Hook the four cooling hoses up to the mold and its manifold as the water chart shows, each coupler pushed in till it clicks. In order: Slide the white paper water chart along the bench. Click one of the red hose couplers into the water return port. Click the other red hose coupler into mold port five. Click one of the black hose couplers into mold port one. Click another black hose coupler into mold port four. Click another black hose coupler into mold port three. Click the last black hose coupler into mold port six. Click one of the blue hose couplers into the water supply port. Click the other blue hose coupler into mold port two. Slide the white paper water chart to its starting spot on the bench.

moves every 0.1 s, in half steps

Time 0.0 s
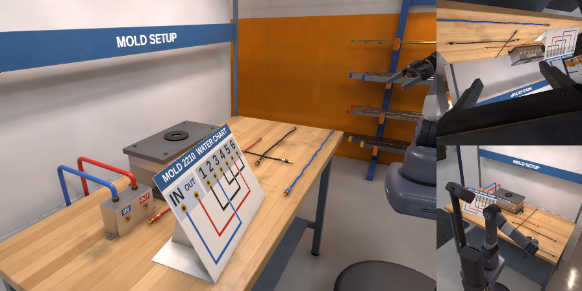C524 R685568562414552499501499400110e692506497

hold
R500494500
R500480500e500482500
R500464500e500464500
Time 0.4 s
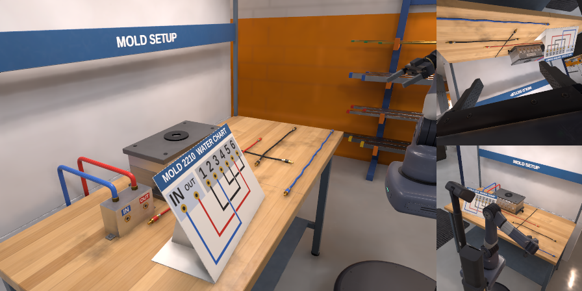C524 R685565562414552499501499400110e692505497

R498454501e499456498
R498452501e499458498
R499456498e500458500
R499472498e503460503
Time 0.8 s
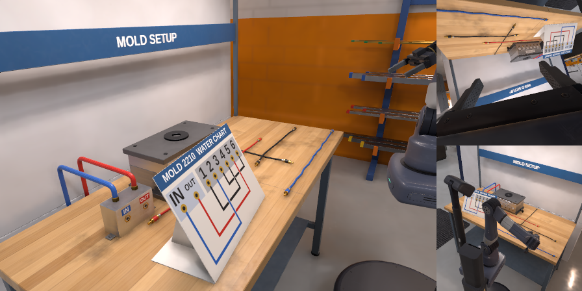C524 R685556562415552499501499400110e692496497

hold
hold
hold
hold
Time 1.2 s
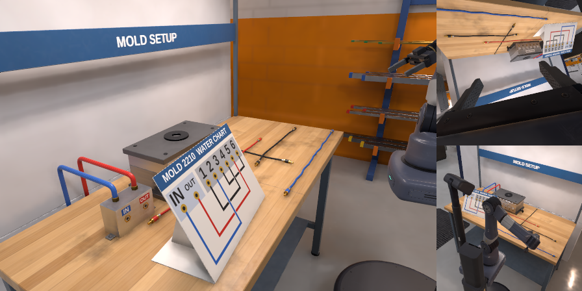C524 R685555562414552499501499400110e692493498

hold
hold
B501504500
B503509499
B506515498
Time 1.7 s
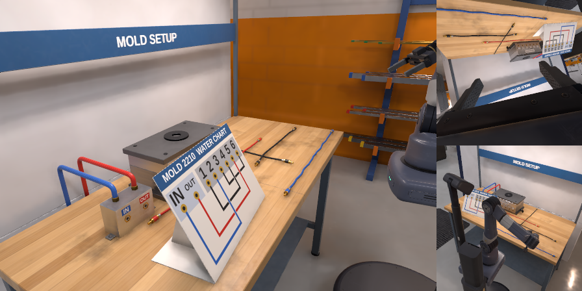C524 R684555560414552499501499400110e691493496

B508521498
B509527498
B511532497
B513537496
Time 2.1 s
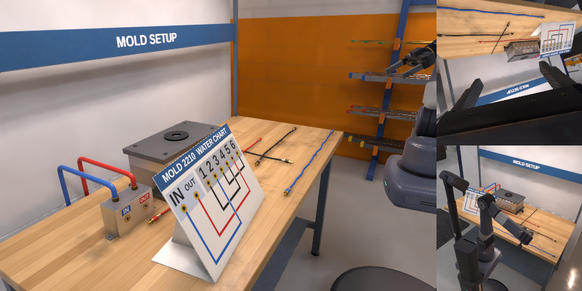C524 R675555551414552500500499400110e683493488

B515542495
B517547495
B519551495
B519554495
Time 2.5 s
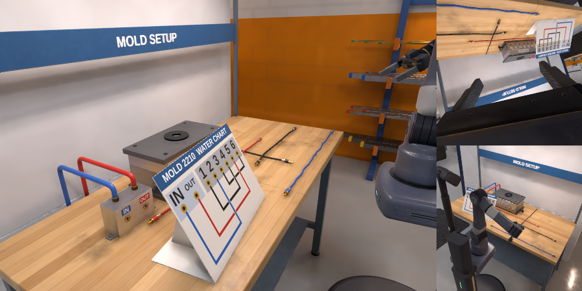C524 R661555535414552501498499400110e668493473

B520557494
B522562493
B523564493
B524566494
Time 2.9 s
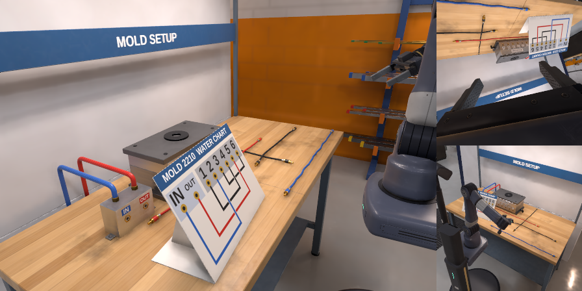C524 R645555518414552502497499400110e649493453

B524567494
B524567493
B525568492
B525570493
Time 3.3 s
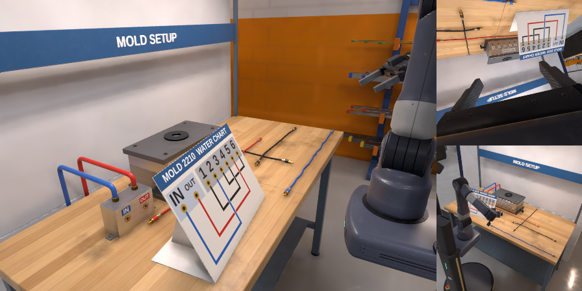C524 R621555493415552504494499400110e626493431

B525569493
B525568493
B524568493
B523566493
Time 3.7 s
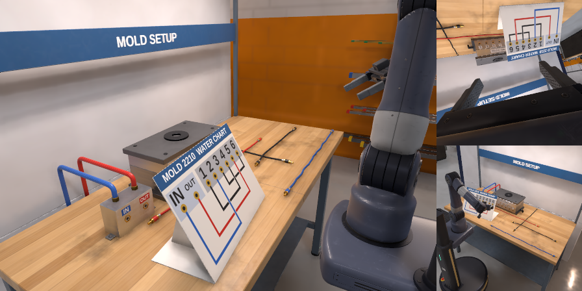C524 R602555475415552506492499400110e604493410

B523563494
B522559494
B520557494
B518553494
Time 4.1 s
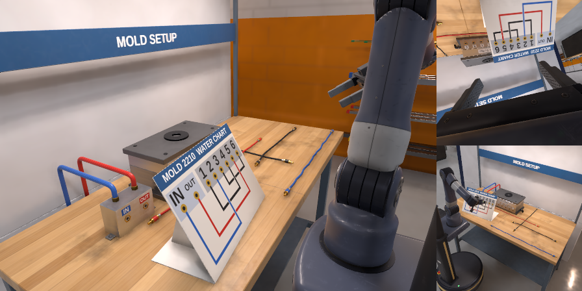C524 R581555454415552508490499400110e583493392

B518550495
B516544496
B514540496
B513536496
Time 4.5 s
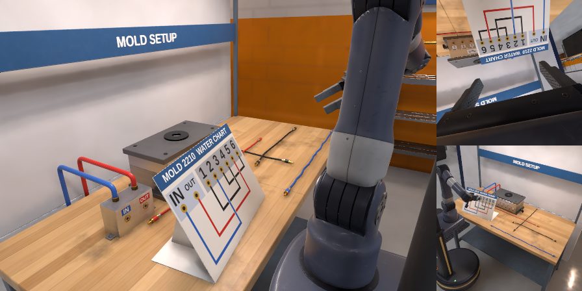C524 R567555441415552509489499401110e567493378

B511530497
B509524498
B506518498
B504513498
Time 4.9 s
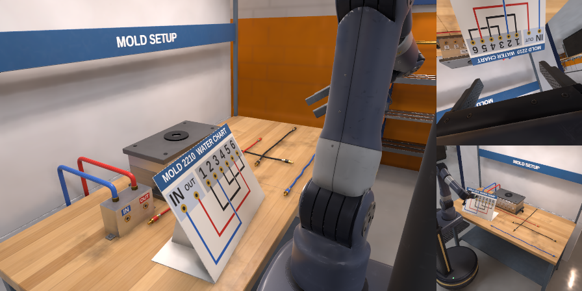C524 R559555435415552509488499401110e558493370

B503508499
hold
hold
hold
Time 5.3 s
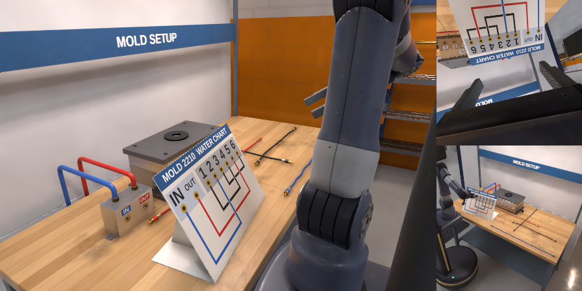C524 R558555434415552510488499401110e557493369

hold
hold
R482506505506498490460
R462514512511496478460
R450516514515494471460
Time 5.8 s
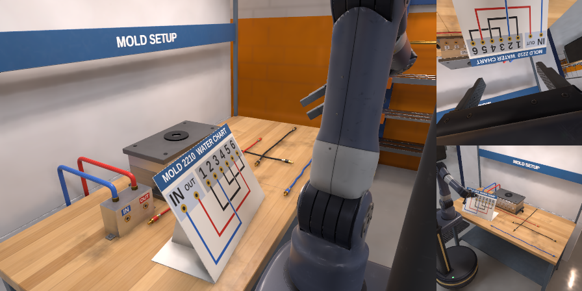C524 R554557435419558511490504401095e554493366

R447518515515492468460
R446518516515492468460
R447518517515490468463
R447518517515488468500
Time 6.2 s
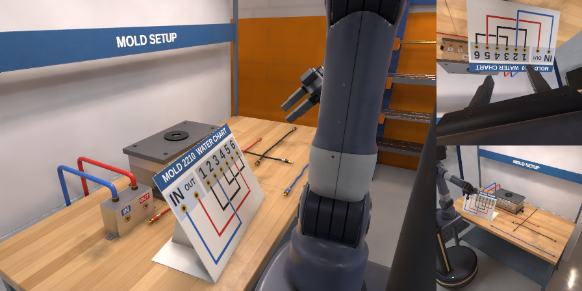C524 R544560439432572513497515401063e549493357

R447518517515488468500
R447516517515488468500
R447516515514486469500
R446516513512482471500
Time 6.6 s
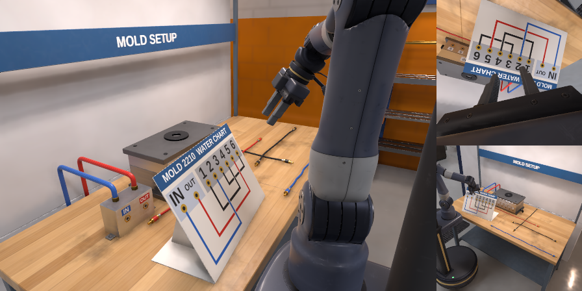C524 R531564443452586516514525404040e551493352

R444516512512480471500
R445516510511480472500
R445516508508478473500
R447514506507478474500
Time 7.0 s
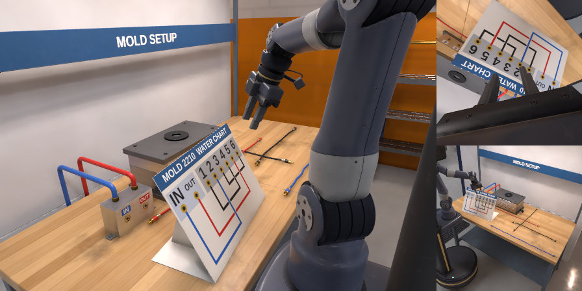C524 R520567445467593517531528409040e554493355

R447512506505476473500
R446512503503474473500
R446512503500474476500
R446514503497474476500
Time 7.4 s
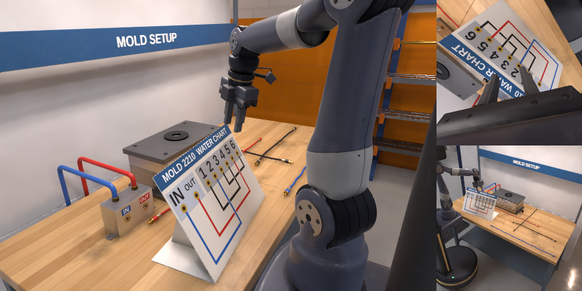C524 R506570446486598515555520419040e552493364

R448514502496474475500
R449514500493474475500
R451514502490476475500
R453514501486476477500
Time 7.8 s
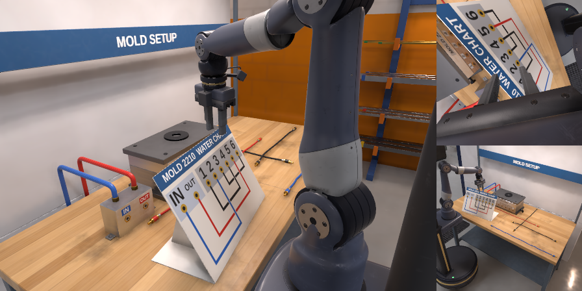C524 R496573446500600509570506429040e543494376

R457512500483478477500
R463510499481480476500
R469510499481482476500
R472510499480482477500
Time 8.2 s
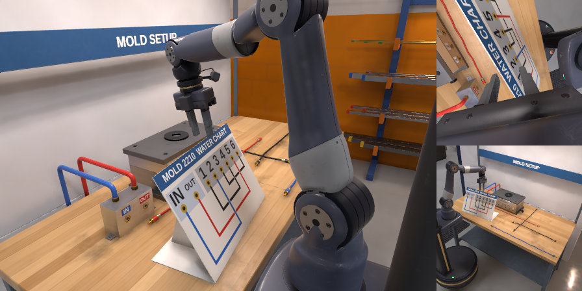C524 R486576446521598497580481444040e530499387

R476510497479484476500
R479510497477486474500
R481510497476488476500
R488514495479490479500
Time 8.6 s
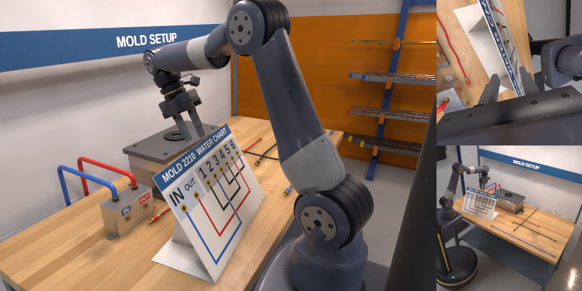C524 R481578445537592486581461456040e517506397

R497516495485492484500
R501510496491496492500
hold
hold
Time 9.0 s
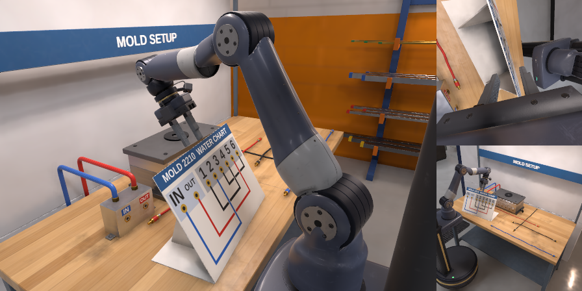C524 R480581444547586479578449464040e513510401

hold
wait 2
R504498498
hold
hold
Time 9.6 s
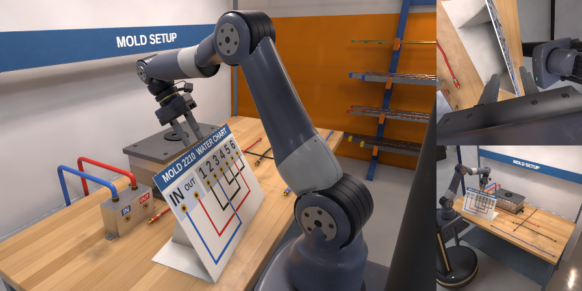C524 R480581444546586479578449464040e513510400

hold
R512518495
R523536489500500500494
R526538488
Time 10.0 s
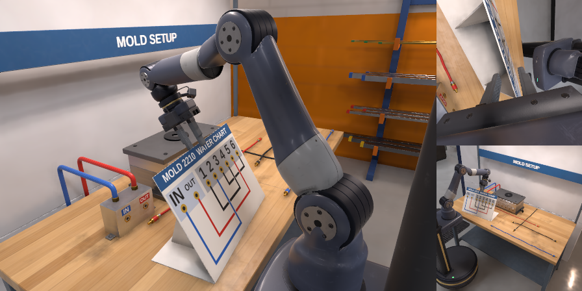C524 R483586443547586479578449464034e514509400

R521530492
R514522493
R510514495
hold
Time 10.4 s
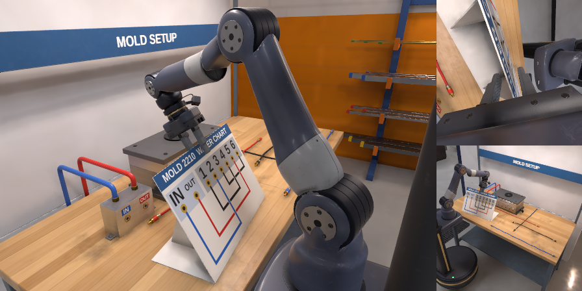C524 R486591442546586479578449464034e515509400

hold
R501498499500500500466
hold
hold
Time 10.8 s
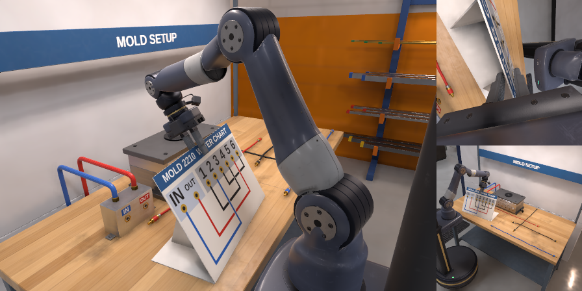C524 R486591442546586479578449464020e515509400

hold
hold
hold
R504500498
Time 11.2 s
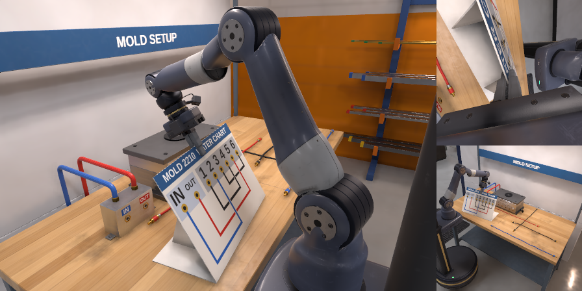C524 R485591442546587479579450464002e515508399

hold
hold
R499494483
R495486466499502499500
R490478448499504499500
